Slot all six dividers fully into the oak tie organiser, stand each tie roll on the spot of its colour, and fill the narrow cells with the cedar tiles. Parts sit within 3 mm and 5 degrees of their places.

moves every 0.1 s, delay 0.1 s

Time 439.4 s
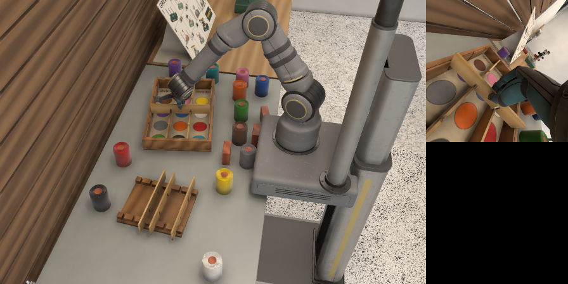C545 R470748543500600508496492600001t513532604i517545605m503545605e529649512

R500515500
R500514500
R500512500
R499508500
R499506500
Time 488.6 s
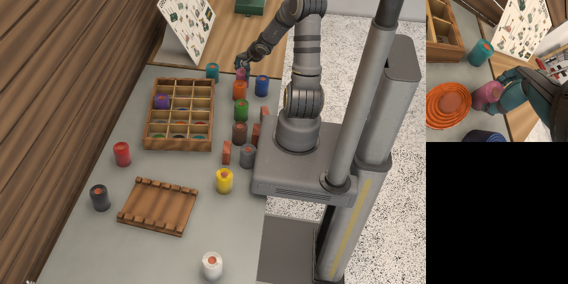C545 R527752594500600500449500586046t513509605i518567605m503567605e563645527

R492467497501501500500t501517498
R481459495501502500500
R463458494
R447461493500502500500
R434468494500503500500
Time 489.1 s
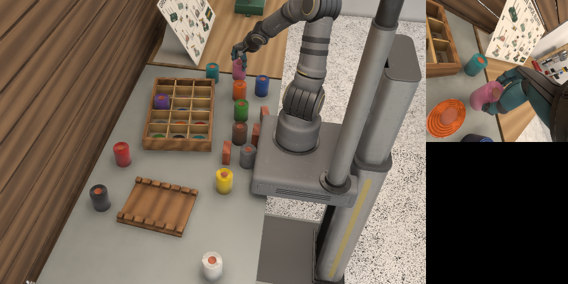C545 R522739593500600500451500587045t513509605i518567605m503567605e571642521

R428475492500504500500
R429482486500504500500
R434487476500504500500
R442491463500504500500t500518497
R449496453500504501500
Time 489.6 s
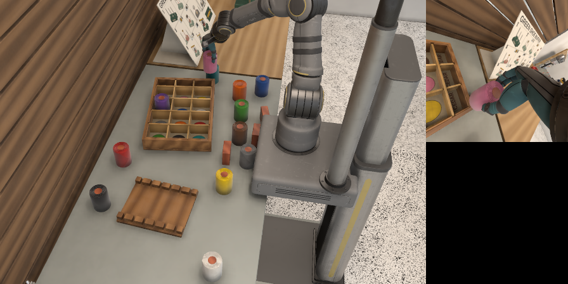C545 R490728587501600500456500590045t513509605i518567605m503567605e558643524

R457500453500504501500
R463505459500503501500
R471509472500503500500
R479511483
R488509492
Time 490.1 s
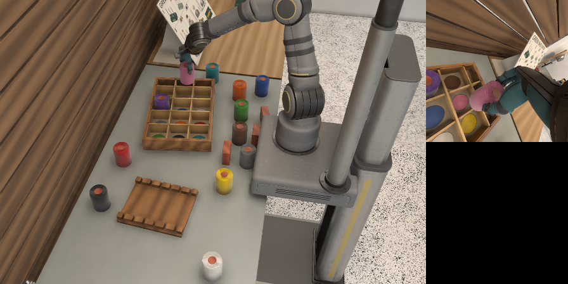C545 R473729570500600500461500592045t513509604i518567605m503567605e549645524

hold
hold
hold
R500505502
R500512503500500501500t499517498
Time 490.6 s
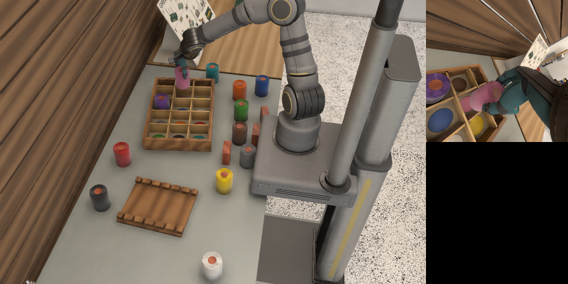C545 R471731569500600500462500592045t513509604i518567605m503567605e548645525

R500521502
R500526501
R500529500
R500530500
R500528500
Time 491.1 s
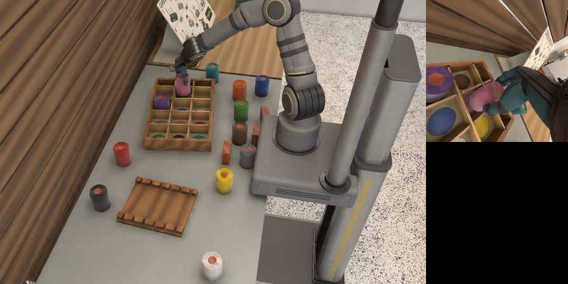C545 R470740569499600500462500592045t511509604i518567605m503567605e546648528

R500524500
R500518500
R500513500
Rt502518498m501492498
R500503500
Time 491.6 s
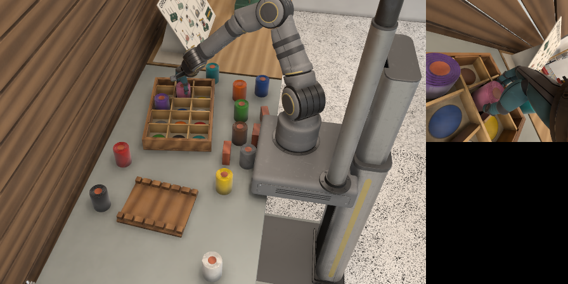C545 R471749569499600500462500592045t511509604i518567605m503567605e542652531

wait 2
Rt501513499i500493499m500494499
Rt500505500i500497500m500498500
Rt500499500i500501500m500501500
Rt500499500i500501500m500501500
Rt500498500i500502500m500502500
Rt500498500i500502500m500502500
Rt500495500i500507500m500507500
Rt500494500i500508500m500509500
Rt500496500m500507500
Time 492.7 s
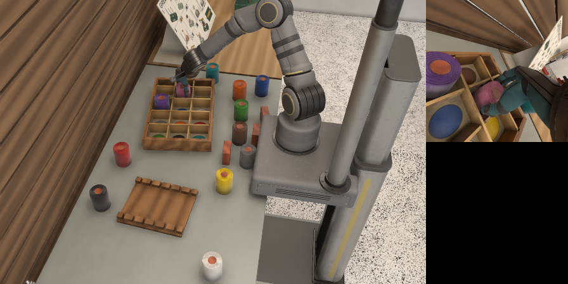C545 R471750569499600500462500592056t512504604i518572606m503572606e541652531

hold
R500499500
R500492500t501500500
R500483501
R502476502
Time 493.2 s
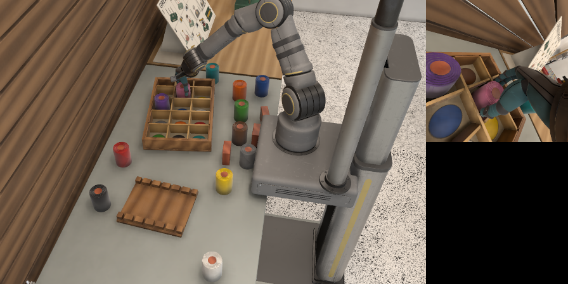C545 R471748569499600500462499592063t513501604i518577606m503577606e542651530

R506475505500498500500
R515481511500495500500
R523488519500492499500
R530497524500491499500
R532504525500490499500
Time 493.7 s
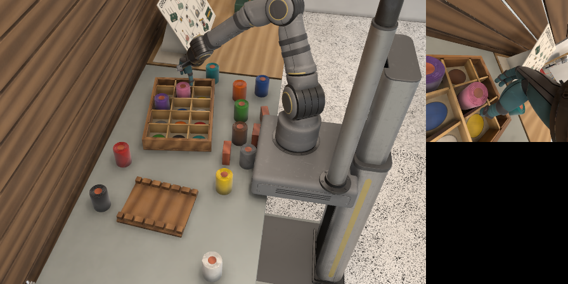C545 R476740573500600500456500590063t513501604i518577606m503577606e548647527

R527508521500492500500
R521509516500494500500
R511506509500496500500
hold
hold
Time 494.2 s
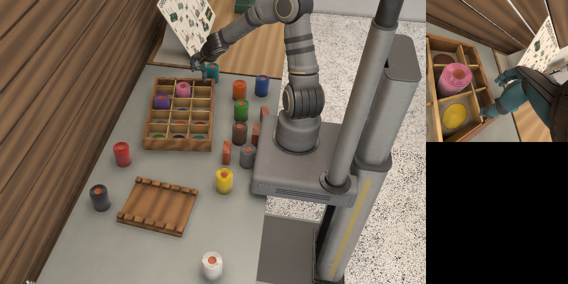C545 R486743581500600500447500585063t513501604i518577606m503577606e553646528

hold
B499500500
B492500500
B477499500
R501500500 B460499499
B447499499
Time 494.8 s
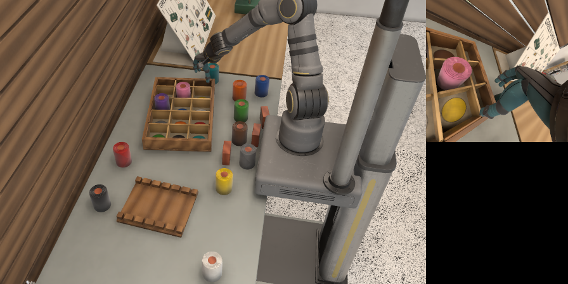C545 R491743580500600500447500585063t513501604i518577606m503577606e557646528

B441499499
B441499500
B446499499
B457499499
B472499499
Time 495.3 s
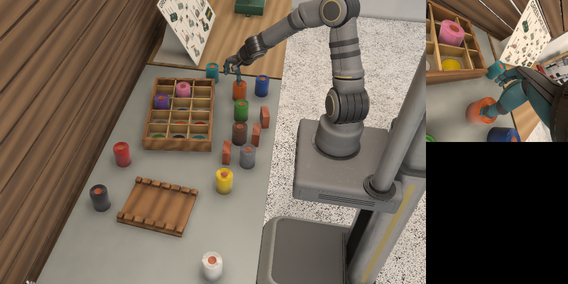C545 R521743575500600500447500585063t513501604i518577606m503577606e588646523

hold
hold
hold
hold
hold
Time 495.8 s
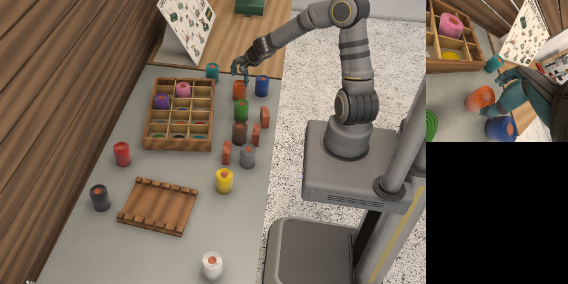C545 R523743575500600500447500585063t513501604i518577606m503577606e591646522

hold
R500511500
R499520499
R499526499
R499523500
R500515501
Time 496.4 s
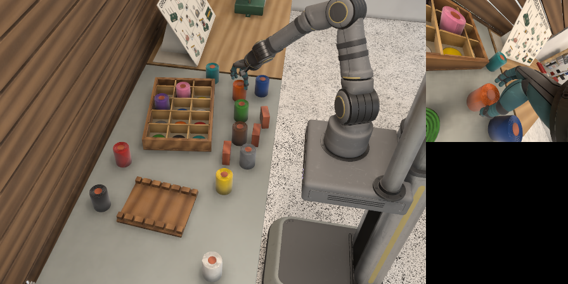C545 R523748575500600500447500585063t513501604i518577606m503577606e589648525

R500507500
hold
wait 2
Rt500503500i500498500m500497500
Rt500505500i500496500m500495500
Rt500505500
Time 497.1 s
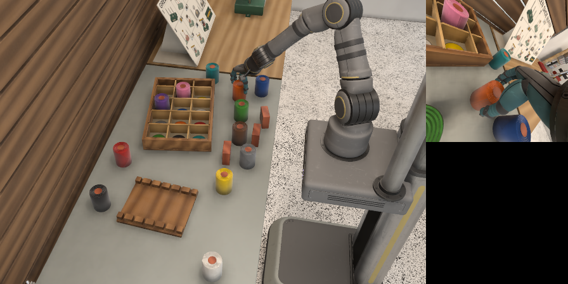C545 R523752575500600500447500585063t513501604i518577606m503577606e588650527

Rt500505500i500496500m500495500
Rt500505500i500496500m500495500
Rt500505500i500496500m500495500
Rt500505500i500496500m500495500
Rt499500500i500496500m500499500
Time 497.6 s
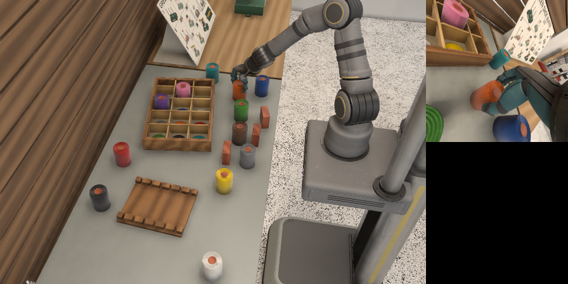C545 R523752575500600500447500585049t513508604i518570606m503569606e588650527

Ri500496500
Rt500506500i500498500m500498499
Rt501514499i500495499m500495499
Rt502519498i499491499m500494499
R500499500m500494499
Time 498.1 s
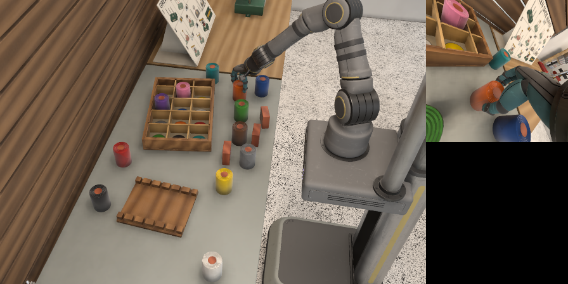C545 R523752575500600500447500585046t513510605i518568605m503568605e588650527

R499491500t501518498i499489499m500492499
R497482498
R489472493
R480467484
R465466473
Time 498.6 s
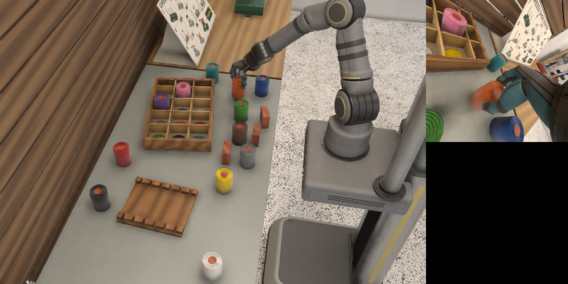C545 R520744573500600500447500585045t513510605i517568605m503568606e588647522

R455467464
R446472458500499500500
R443476456
R441480455
R441484454
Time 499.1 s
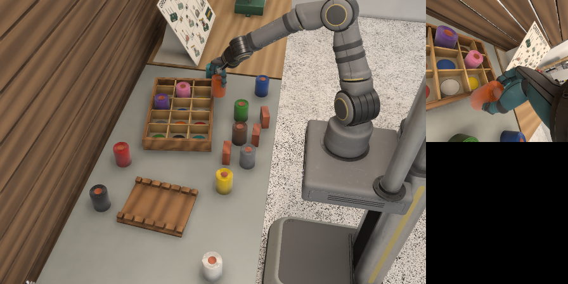C545 R501733558500600500446500584045t513510605i517568605m503568606e584646519

R442487455
R444491456
R450495461500499500500
R457499466
R468505475
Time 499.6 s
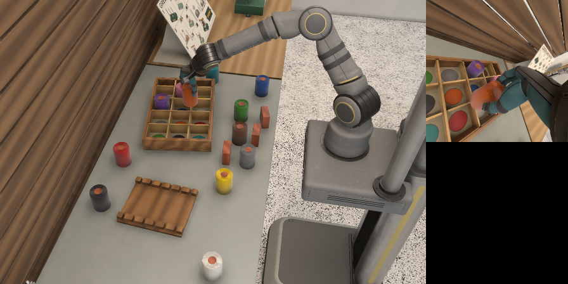C545 R477728539501600500446500584045t513510605i517568605m503568606e568654519

R478508483
R489507492500500501500
hold
Rt500518497m501493498
R500500500
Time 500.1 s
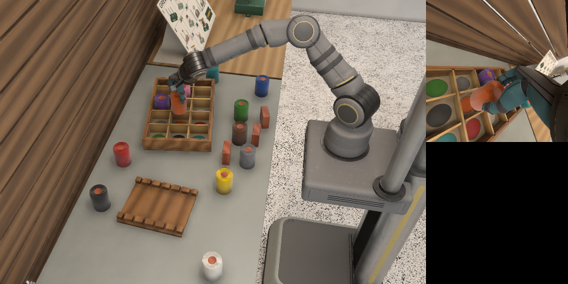C545 R469731534500600500446500584045t513510605i517568605m503568606e560659517

hold
R500501500
R499504499501500499500
R499509499502500498500
R499517499
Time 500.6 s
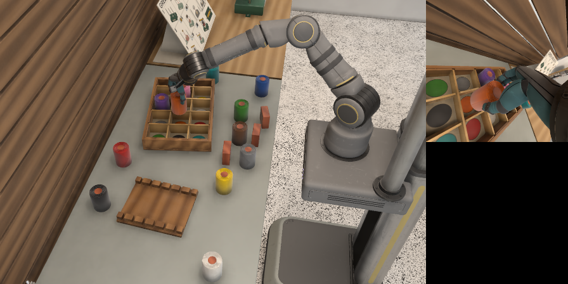C545 R469732533501600501446499584045t513510605i517568605m503568605e559660517

R500523500
R500529500
R500532500
R500530500
R501527501
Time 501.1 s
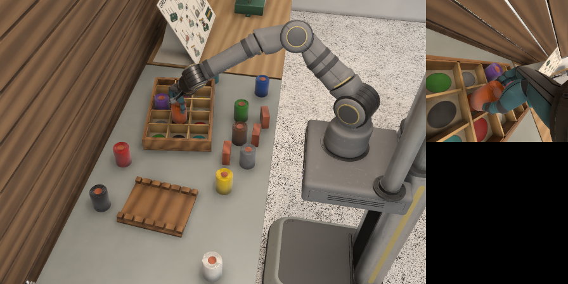C545 R469744533502600502446499584045t513510605i517568605m503568605e556664518

R500520500
R500514500
R500507500
hold
hold
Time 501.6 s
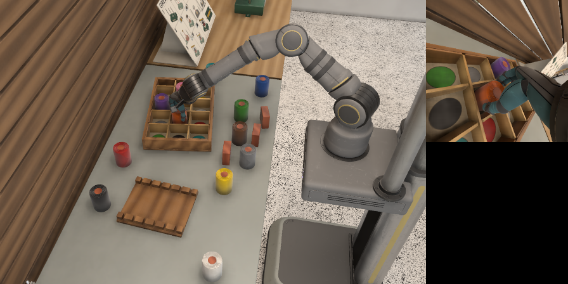C545 R469750533502600502446499584045t513510605i517568605m503568605e554667518

hold
Rt500513498i500492499m500494499
Rt500504500i500497500m500498500
Rt500499500i500501500m500501500
Rt500499500i500502500m500502500
Rt500499500i500502500m500502500
Rt500498500i500502500m500502500
Rt500494500i500505500m500505500
Rt500493500i500507500m500507500
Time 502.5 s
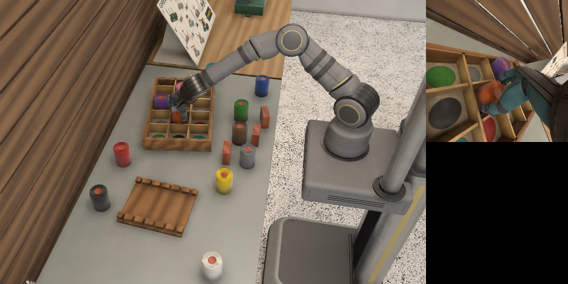C545 R469750533502600502446499584052t513507605i518571606m503572606e554667518

R500500500
hold
R500499500t500499500
R500490500
R501479501
R507473505500501500500
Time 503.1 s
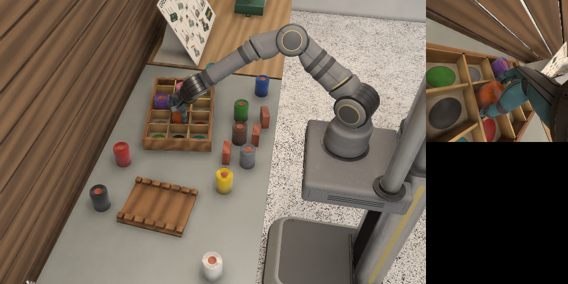C545 R469749533502600502446499584064t512501605i518577606m503577606e554666518

R516473511500502500500
R532478521500505500500
R547482531500507500500
R561488540500509500500
R568492546499510500500
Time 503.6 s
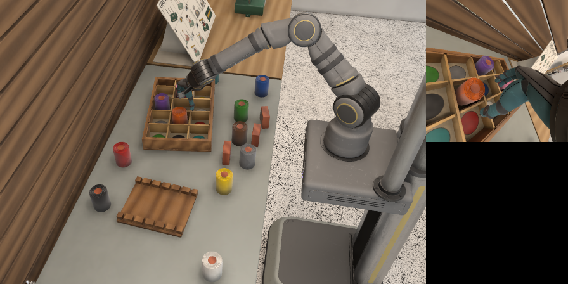C545 R478739539501600502450499586064t512501605i518577606m503577606e563657519

R572497548499511500500
R572500548499511500500e542478495
R572502547500511500500
R572504547499511500500
R571505547499511500500
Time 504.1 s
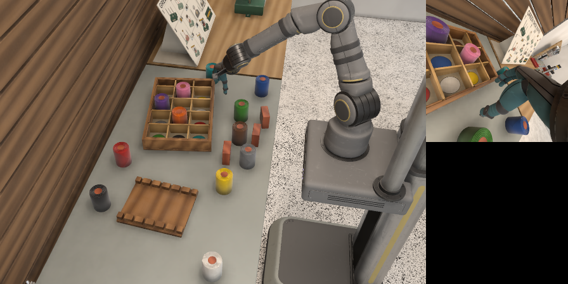C545 R512737561500600501465499594064t512501605i518577606m503577606e585644516

R569507546499510500500
R562509542500509500500
R554510536500508500500
R541511527500506500500
R529510519500504500500
